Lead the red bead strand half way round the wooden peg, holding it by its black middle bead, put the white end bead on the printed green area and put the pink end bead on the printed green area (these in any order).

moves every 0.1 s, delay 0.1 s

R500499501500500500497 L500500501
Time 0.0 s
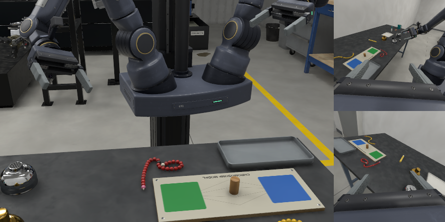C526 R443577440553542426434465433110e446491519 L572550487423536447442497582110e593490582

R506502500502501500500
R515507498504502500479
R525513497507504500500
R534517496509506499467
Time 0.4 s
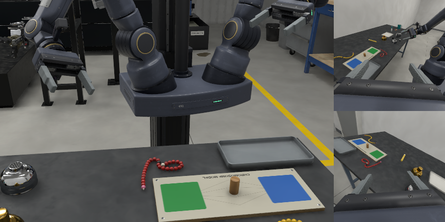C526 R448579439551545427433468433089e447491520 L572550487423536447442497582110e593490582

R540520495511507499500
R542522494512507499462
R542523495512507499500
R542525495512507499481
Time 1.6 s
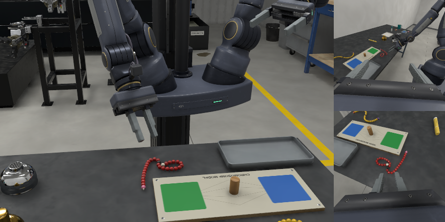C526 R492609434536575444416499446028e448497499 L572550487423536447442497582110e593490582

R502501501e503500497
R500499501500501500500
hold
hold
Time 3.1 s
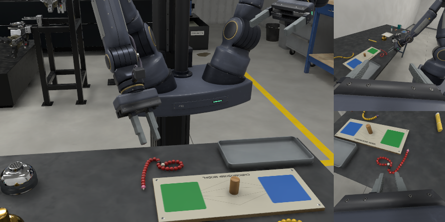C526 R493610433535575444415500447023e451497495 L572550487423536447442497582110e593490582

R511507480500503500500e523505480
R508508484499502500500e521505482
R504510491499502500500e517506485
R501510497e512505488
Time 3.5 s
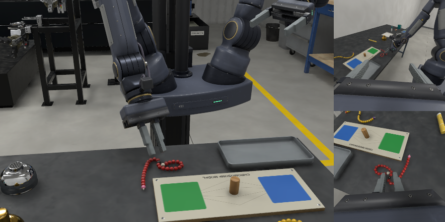C526 R498614425533575443413500450019e460499487 L572550487423536447442497582110e593490582

R500509500e508504490
R500507501e507504492
R500506501e507503493
R499505501e506503495
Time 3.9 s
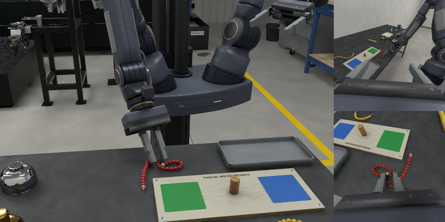C526 R498618424532575442413500451019e464502482 L572550487423536447442497582110e593490583

hold
R500500501
R500500501500500500481
hold
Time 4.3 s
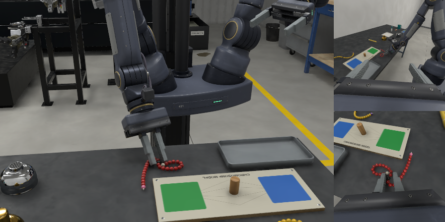C526 R498620424532575442413500451019e466502481 L572550487423536447442497582110e593490583

hold
hold
hold
hold
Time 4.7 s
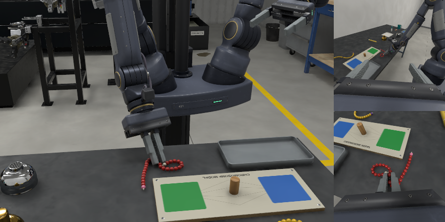C526 R498620424532575442413500451009e466502481 L572550487423536447442497582110e593490583

hold
hold
hold
hold
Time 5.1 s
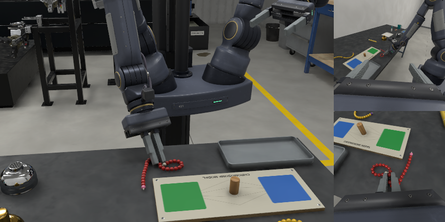C526 R498620424532575442413500451009e466502481 L572550487423536447442497582110e593490583

hold
R500490498
R501479495500499500500e495489516
R503469491499498499500
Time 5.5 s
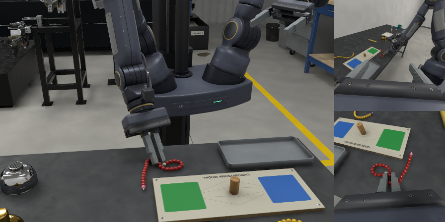C526 R498618423532575442413500451009e465501482 L572550487423536447442497582110e593490583

R504464489499498499500
R503464487499498499500
R503467488499498499500
R503470488499498499500
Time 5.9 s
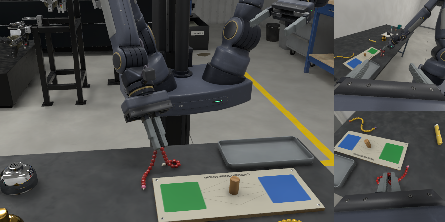C526 R500604419535574442414500449009e458497492 L572550487423536447442497582110e593490582

R504471485499498500500
R505469481498498500500
R507471479498498499500
R508477476499498498500
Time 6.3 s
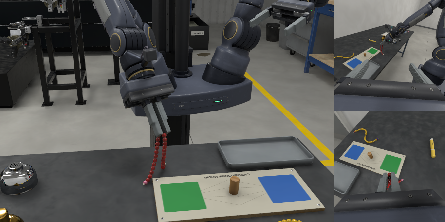C526 R501591411536573442415499447009e446499496 L572550487423536447442497582110e593490582

R508482472499498499500
R508488472498498499500
R509493474498498499500
R509497478
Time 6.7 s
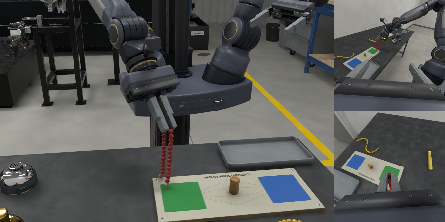C526 R505584400539572442417500444009e442504490 L572550487423536447442497582110e593490582

R511500482499499499500
R513505489
R514509495499499500500
R513509499499499500500
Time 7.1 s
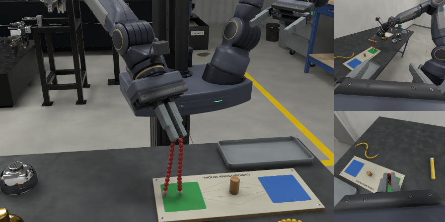C526 R510585392541571442418500443009e444508482 L572550487423536447442497582110e593490582

R510508501
R505505502
hold
hold
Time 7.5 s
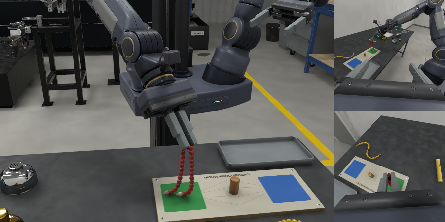C526 R514588391541570442419500442009e448509480 L572550487423536447442497582110e593490583

hold
hold
hold
hold
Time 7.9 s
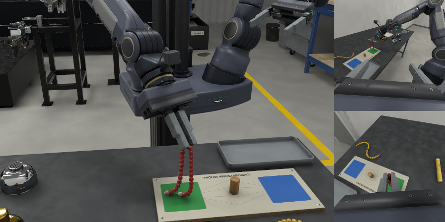C526 R514588391541570442419500442009e448509480 L572550487423536447442497582110e593490582

hold
R502500501
R510505502
R519510504
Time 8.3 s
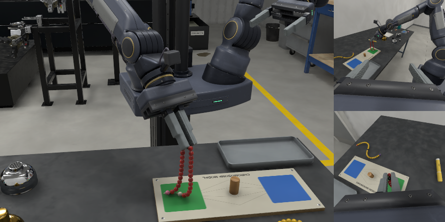C526 R514588391541570442419500442009e448509479 L572550487423536447442497582110e593490582

R528515505
R534517505
R536518505
R536517505
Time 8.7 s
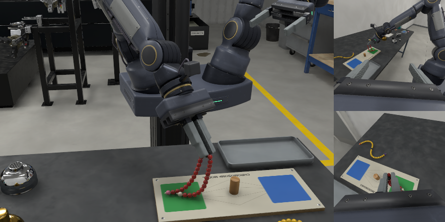C526 R526595393541570442419500442009e461508476 L572550487423536447442497582110e593490582

R534514505
R532513505
R527512505
R524513505
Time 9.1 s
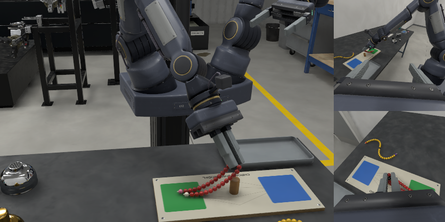C526 R541602395541570442419500442009e482507475 L573550487423536447442497582110e593490583

R517516506500500500500
R507518507
R500519507
R497517506
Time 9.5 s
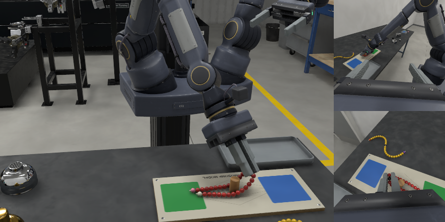C526 R548609397541570442419500442009e498509476 L573550487423536447442497582110e593490583

R497517505
R498514503500500500510
R499508501500500500506
hold
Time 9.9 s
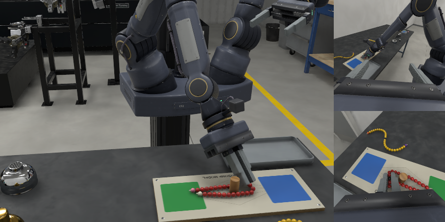C526 R548616399541570442419500442009e506512476 L573550487423536447442497582110e593490583

hold
R499499501
hold
hold
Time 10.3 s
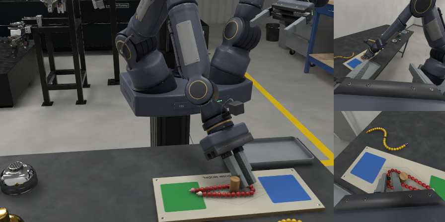C526 R547617399541570442419500442015e507513476 L573550487423536447442497582110e593490583

hold
R499488501
R499478501500499500500
R499478502500496500500
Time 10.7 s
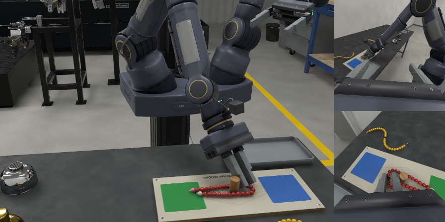C526 R548615399541570442419500442015e505512477 L573550487423536447442497582110e593490583

R498485502501492500500
R497486500501490500515
R494488498500490500500
R491490498499490500500
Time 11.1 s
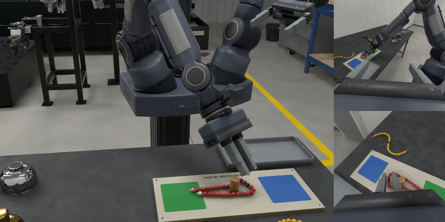C526 R547608399546571447425500434015e484510472 L573550487423536447442497582110e593490583

R489493497499491500500
R488494497500490499529
R486496497501487499500
R479498495500483499514
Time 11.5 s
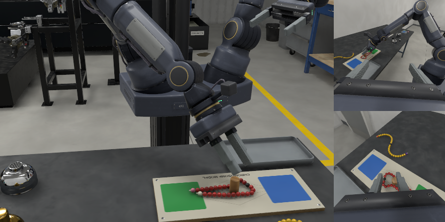C526 R543605397553571454435499424043e458521464 L573550487423536447442497582110e593490583

R477500495500481499500
R477501495500481500506
R478504496500481500500
R479507498500482500500
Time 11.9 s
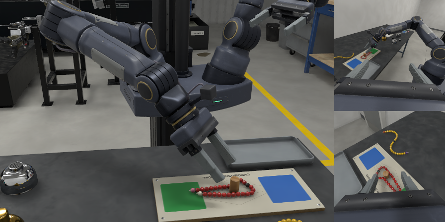C526 R533605395563571470457500410063e437544461 L572550487423536447442497582110e593490583

R479508499500482500500
R481507499499483500500
R485507500499487499500
R490505501500491500500
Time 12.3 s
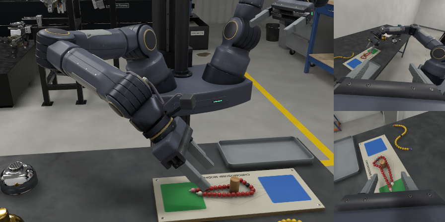C526 R524608394569571487482500402063e432559460 L572550487423536447442497582110e593490583

hold
R499500501500499500500
hold
R500499501
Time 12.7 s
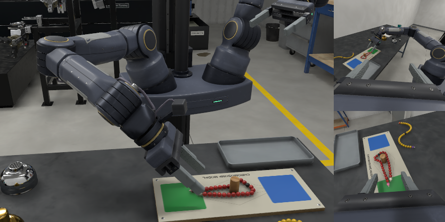C526 R521610394570571493490500401063e432562459 L572550487423536447442497582110e593490583

hold
hold
R502504502500497500475
R505509504500495500500
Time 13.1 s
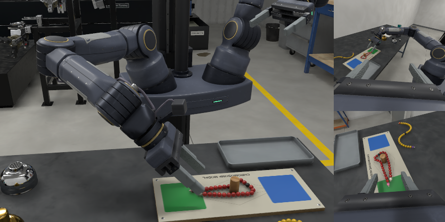C526 R521610394570571493489500401063e432562459 L572550487423536447442497582110e593490583

R505512503500494500500
R502512503500495500500
R501511502
R500508501
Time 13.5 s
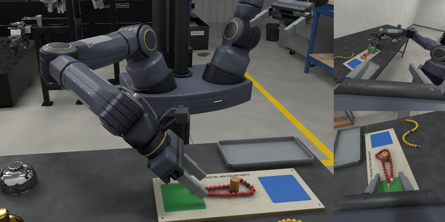C526 R523615395571571498497500400044e434566458 L572550487423536447442497582110e593490583

R500504501
R500501501
hold
R500499501499500500476
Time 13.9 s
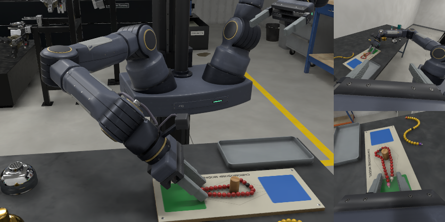C526 R523617395571571499498500400038e434568458 L572550487423536447442497582110e593490583

hold
hold
hold
hold
